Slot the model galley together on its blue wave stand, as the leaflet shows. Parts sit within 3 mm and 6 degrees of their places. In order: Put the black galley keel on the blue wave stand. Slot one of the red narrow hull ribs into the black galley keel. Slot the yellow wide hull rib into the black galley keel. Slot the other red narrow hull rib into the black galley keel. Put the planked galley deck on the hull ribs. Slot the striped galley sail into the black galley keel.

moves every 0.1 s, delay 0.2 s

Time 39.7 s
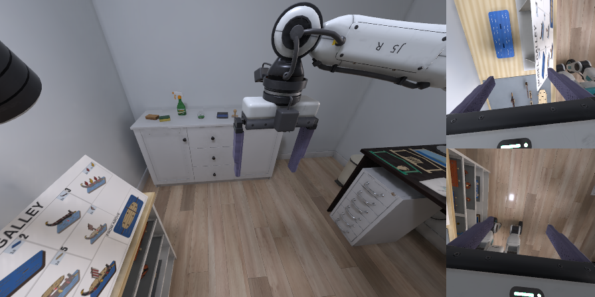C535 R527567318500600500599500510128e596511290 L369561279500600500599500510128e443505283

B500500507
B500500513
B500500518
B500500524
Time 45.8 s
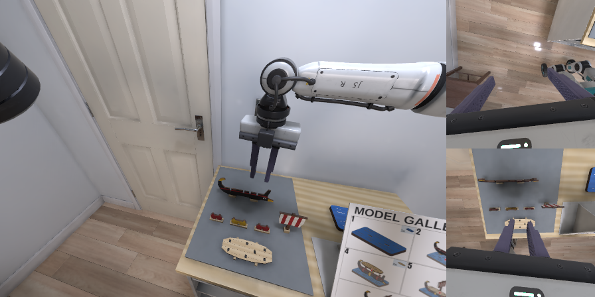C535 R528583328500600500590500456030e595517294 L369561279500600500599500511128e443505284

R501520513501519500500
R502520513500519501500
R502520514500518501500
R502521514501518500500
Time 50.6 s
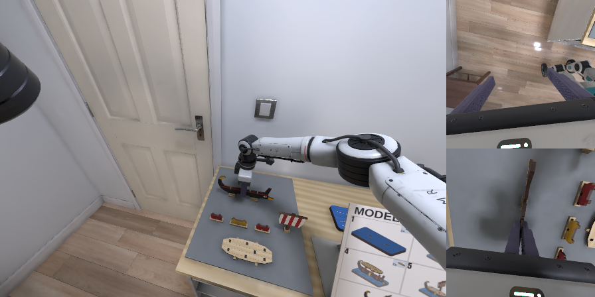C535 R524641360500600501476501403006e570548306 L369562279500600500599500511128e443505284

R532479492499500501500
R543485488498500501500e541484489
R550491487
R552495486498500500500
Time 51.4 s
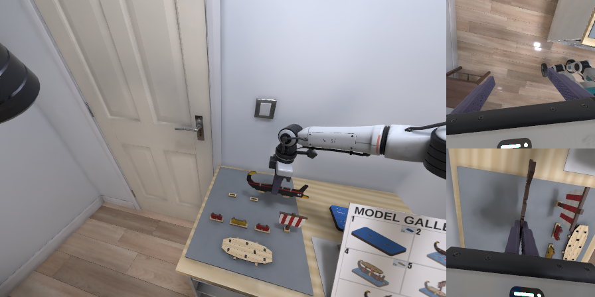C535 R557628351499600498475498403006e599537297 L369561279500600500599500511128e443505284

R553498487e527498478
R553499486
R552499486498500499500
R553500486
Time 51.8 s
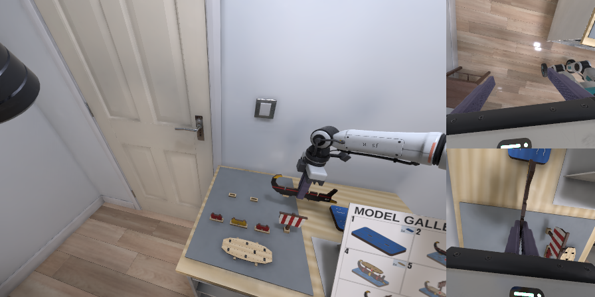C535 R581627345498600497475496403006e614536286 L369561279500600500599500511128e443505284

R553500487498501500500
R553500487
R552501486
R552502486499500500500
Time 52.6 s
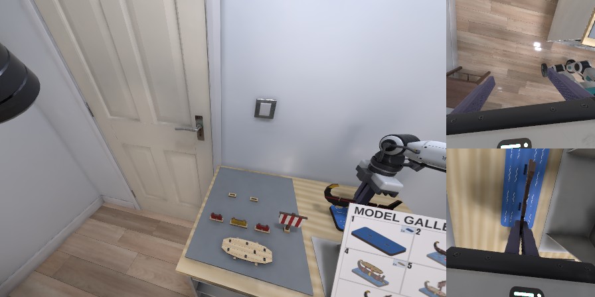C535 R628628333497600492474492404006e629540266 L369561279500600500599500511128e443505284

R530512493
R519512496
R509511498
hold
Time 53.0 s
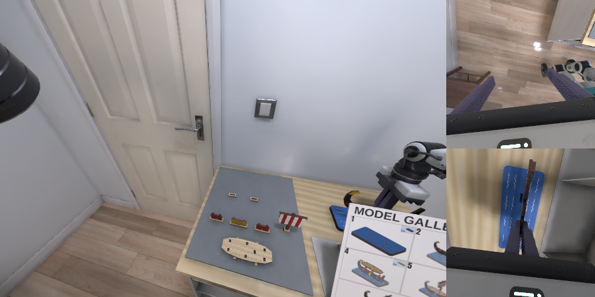C535 R643633328497600491473490404006e630542265 L369561279500600500599500511128e443505284

R500502500
hold
hold
hold
R500502500
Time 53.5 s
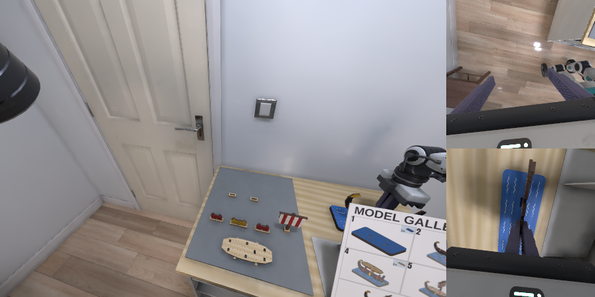C535 R645635328498600491473491404006e630543265 L369561279500600500599500511128e443505284

R500504500
R499506500499500501500
R499506500
R500505501500500500500
R500505501
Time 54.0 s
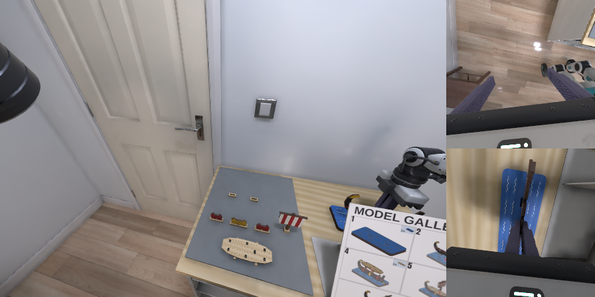C535 R645637328497600490473490404006e629543266 L369561279500600500599500511128e443505284

R500506500
R500506500
R499505500
R499505500
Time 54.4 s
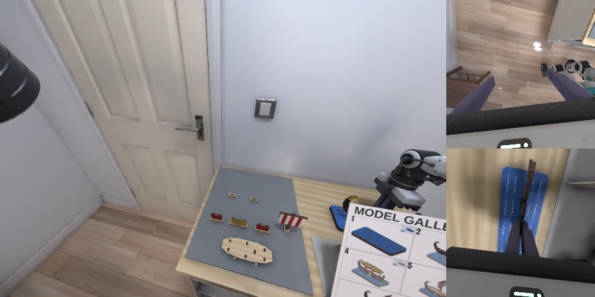C535 R645639328497599490473490404006e629544267 L369561279500600500599500511128e443505284

R500505500500499500500
R501504501
R500503502
R500501502
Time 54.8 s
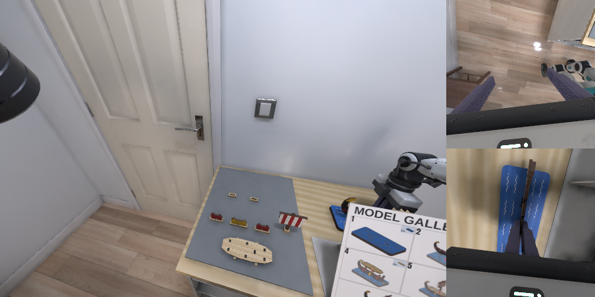C535 R644642328497599490474490404006e628545268 L369561279500600500599500511128e443505284

R501501502
R501501503
R501502502502500499500
R500503500504500499500
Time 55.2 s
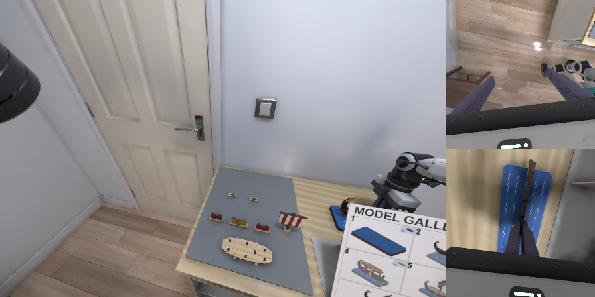C535 R645643329497599490474490404006e627546269 L369561279500600500599500511128e443505284

R500504498505500499500
R500504497505500499500
R499504498505500499500
R499503498
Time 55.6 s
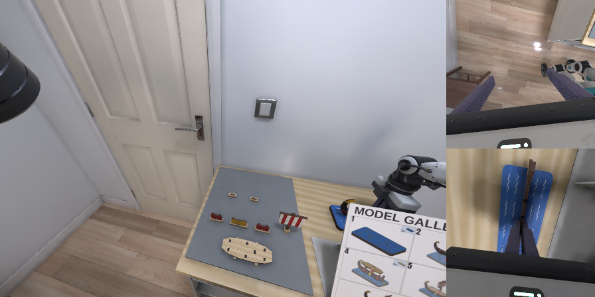C535 R645644329499600495474495404006e629545266 L369561279500600500599500511128e443505284

hold
hold
R499501499500500500525
hold
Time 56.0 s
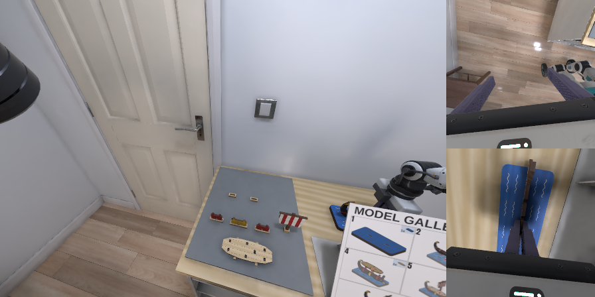C535 R645645329500600500474500403006e631545262 L369561279500600500599500511128e443505284

hold
hold
hold
hold
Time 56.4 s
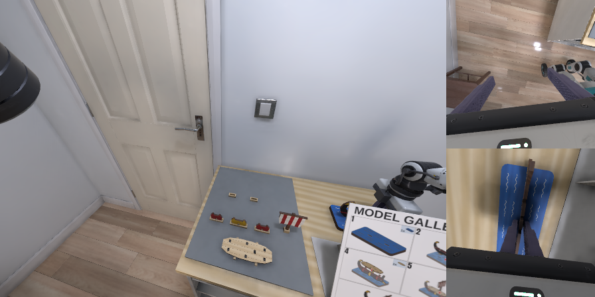C535 R644645329500600500474500403027e631545262 L369561279500600500599500511128e443505284

R500497500
R500489500
R501479500
R501471500
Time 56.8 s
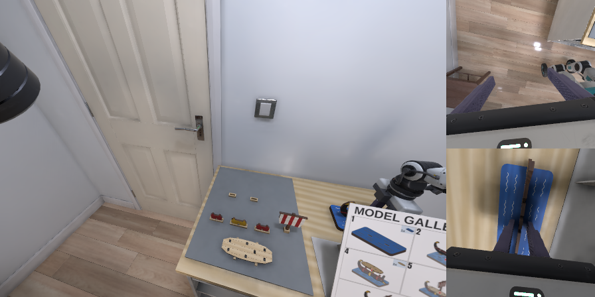C535 R644644328500600500474500403031e631545262 L369561279500600500599500511128e443505284

R493468502499499500530
R475470505499496500500
R459475509500492500500
R452483510500487500500e496492508
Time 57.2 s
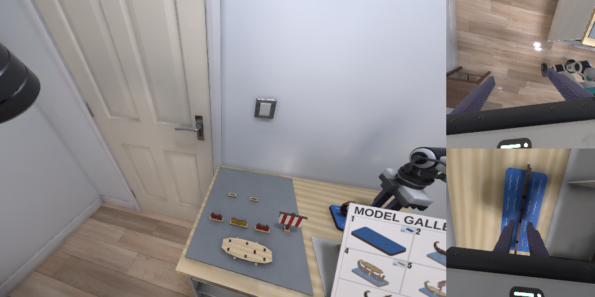C535 R642631329500600500475500403031e633543258 L369561279500600500599500511128e443505284

R448491510499484500500e493491515
R446494509499484501500
R446496508500484501500
R446497507500484501500
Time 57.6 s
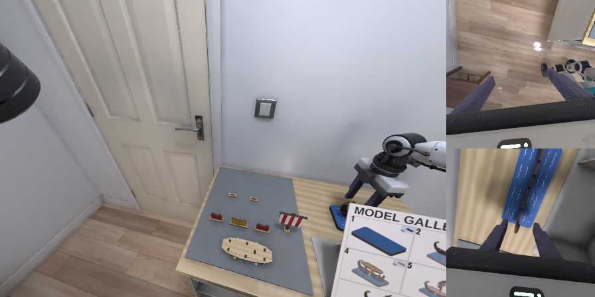C535 R620625334501600500496500400061e632539261 L369561279500600500599500511128e443505284

R445498506500484500500
R445499506500483500500e484492524
R445499505500483501500
R445499505500484501500
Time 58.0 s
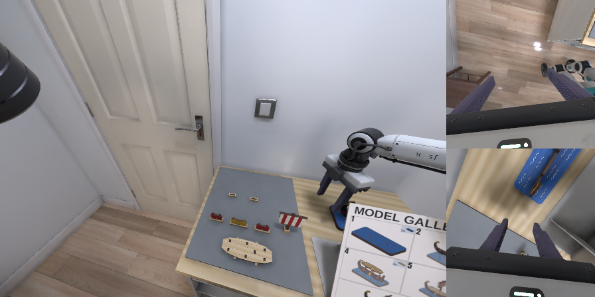C535 R595623337501600500521500402061e627537270 L369561279500600500599500511128e443505284

R446501504500484501500
R445501503500484501500
R445501502500484500500
R446501502500484500500e469496526
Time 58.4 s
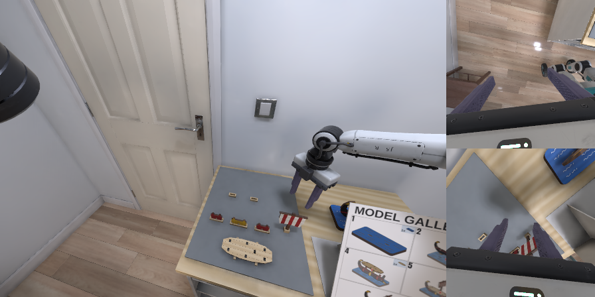C535 R571623339500600500545500411061e618535281 L369561279500600500599500511128e443505284

R446502501500484501500e468498524
R445503500500484501500e465500523
R445504499500484501500
R445503499501484501500
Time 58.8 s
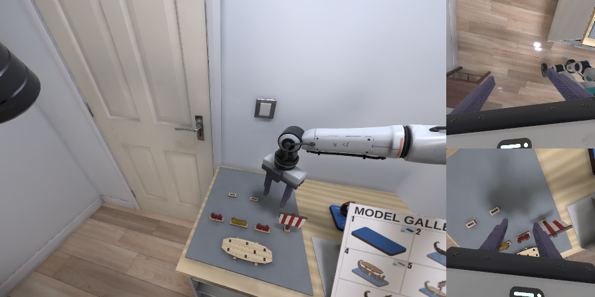C535 R547624339500600499566499425061e604534293 L369561279500600500599500511128e443505284

R446504497501484500500
R446505496500483500500
R447507494500483501500
R449508493500484501500
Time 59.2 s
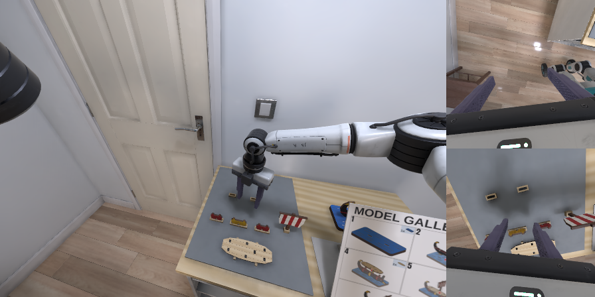C535 R522626339501600500583499444061e586536302 L369561279500600500599500511128e443505284

R454509492501485500500e460507506
R462511492501486501500e468505503
R473512494500489501500
R485512496500493500500
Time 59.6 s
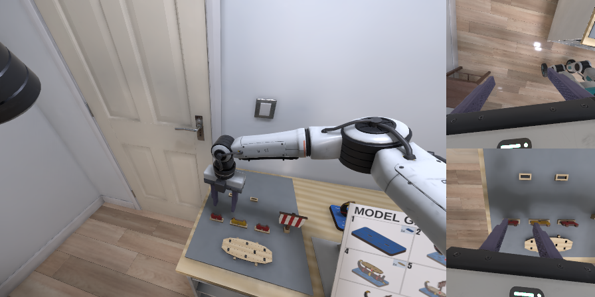C535 R500630335501600500594499466061e567539307 L369561279500600500599500511128e443505284

R493509498501496500500
R498505499501498501500
hold
hold
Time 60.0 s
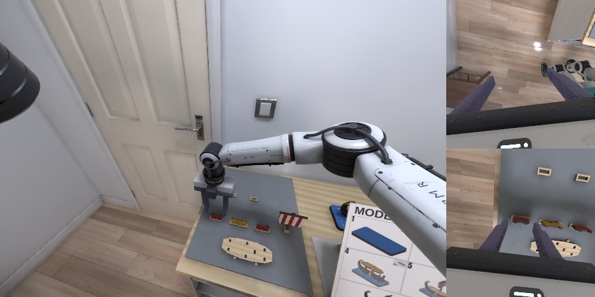C535 R494634334500600500597500475061e560542307 L369561279500600500599500511128e443505284

hold
R501509501
R501518501
R501520500
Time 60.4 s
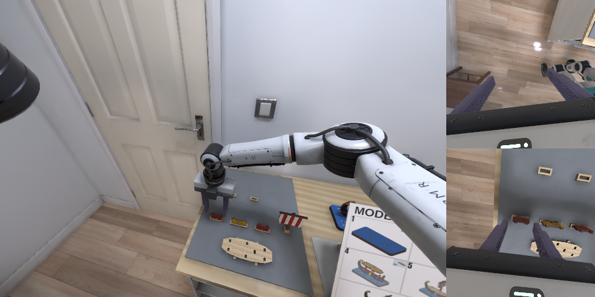C535 R494635334500600500597500475061e560542307 L369561279500600500599500511128e443505284

R500516500
R500510500
R500506500
hold
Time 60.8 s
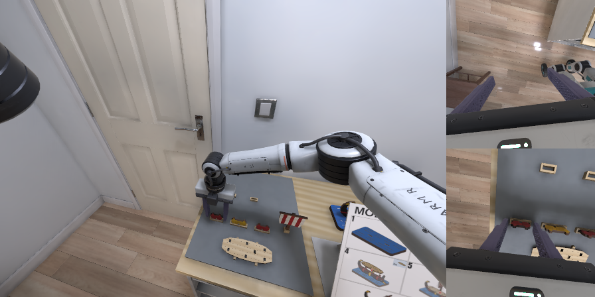C535 R494642334500600500597500475061e559547307 L369561279500600500599500511128e443505284

hold
R500499501500500500473
R500500501
hold
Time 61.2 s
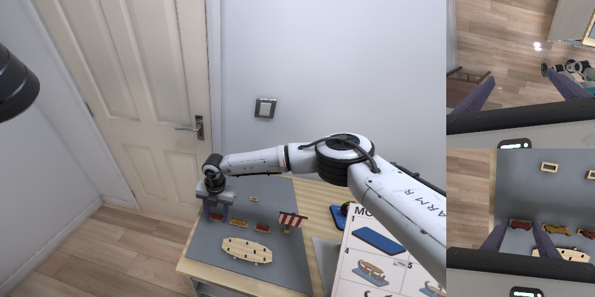C535 R495644334500600500597500475061e559548307 L369561279500600500599500511128e443505284

hold
hold
hold
hold
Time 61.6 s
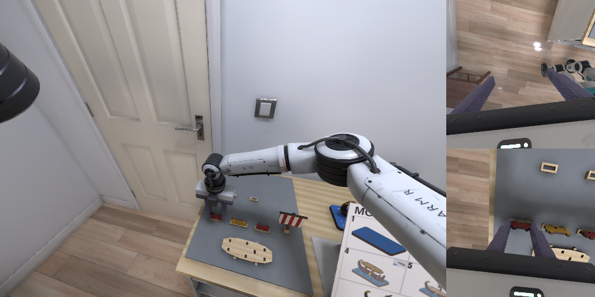C535 R495644334500600500597500475045e559548307 L369561279500600500599500511128e443505284

hold
R500493500
R500486500
R501479500
R503475499
R514474500499503500500
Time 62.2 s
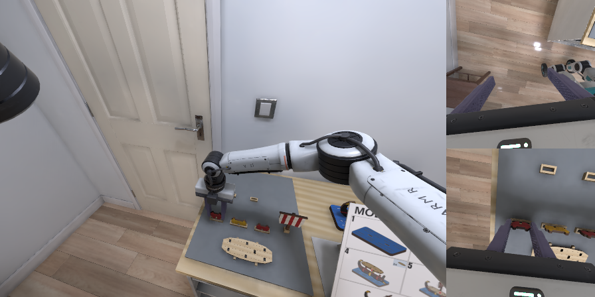C535 R494641334500600500597500475045e559546307 L369561279500600500599500511128e443505284

R529475501499506500500
R541478500499510500500
R548480499499513499500
R550480499499514499500
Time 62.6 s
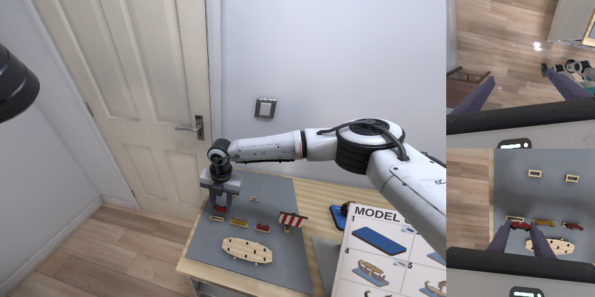C535 R501629334499600500596501471045e568539306 L369561279500600500599500511128e443505284

R549479499500514500500e543482485
R549478499500514499500e542484482
R549478499499514499500e540490480
R549478500499514499500e537490478
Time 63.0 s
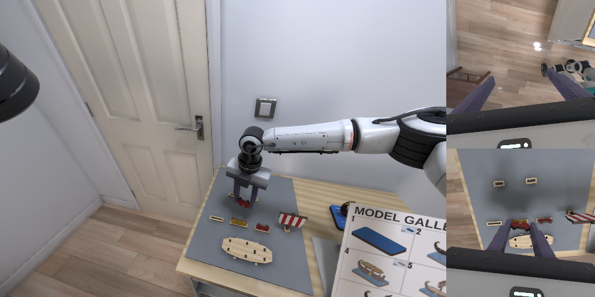C535 R523620334499600501588501452045e588532301 L369561279500600500599500511128e443505284

R549477499499514499500
R549476499499514499500
R549477499500514500500
R549478499500514500500
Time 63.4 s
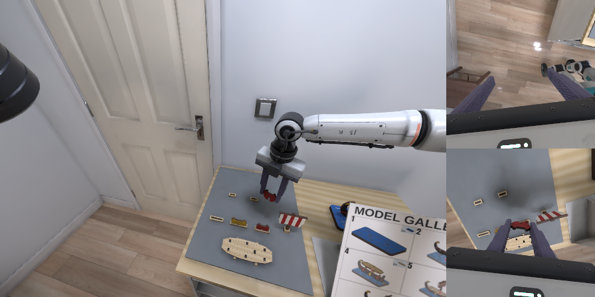C535 R545610333500600500575500434045e605528291 L369561279500600500599500511128e443505284

R549478499499514499500
R549478499499514499500e521496474
R549479500500514499500
R550481499500514499500
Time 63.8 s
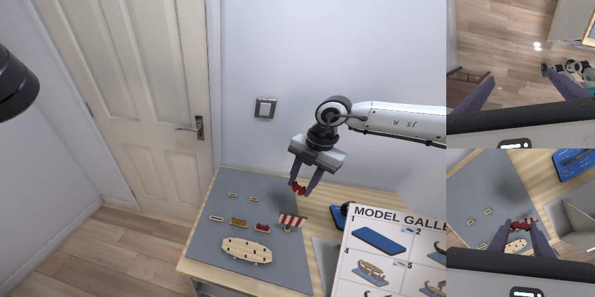C535 R567600333499600500559500419045e619527279 L369561279500600500599500511128e443505284

R552483499500514499500
R552486500500514499500
R552489500500514499500
R553496500500514499500
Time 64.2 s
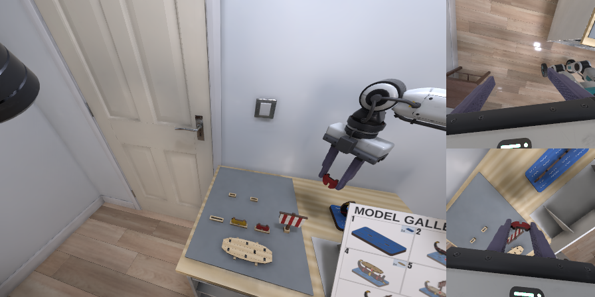C535 R589591332499600500540501408045e627528267 L369561279500600500599500511128e443505284

R553505500500514499500
R548518500500514499500
R541530501500514499500
R532541501500514499500e503507495
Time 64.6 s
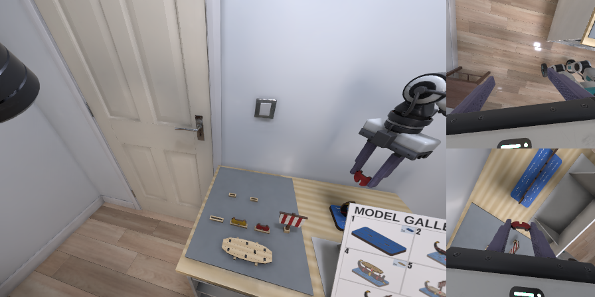C535 R613589332500600500519500402045e632532260 L369561279500600500599500511128e443505284

R523547501500514499500
R514549501501514500500
R509549501501514500500
R505542501501512500500
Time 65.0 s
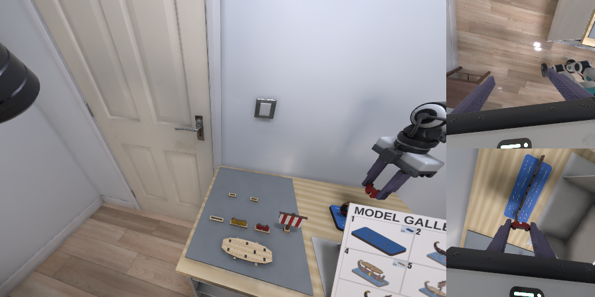C535 R627606332500600499497499400045e633536258 L369561279500600500599500511128e443505284

R501533501501510500500
R500523500501508500500
R500515500500505500500
R500507500
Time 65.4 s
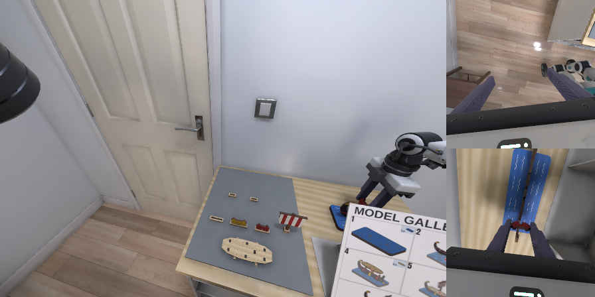C535 R630625332500600500478500402045e632540259 L369561279500600500599500511128e443505284

hold
hold
hold
R500502501500500499500
R500504501
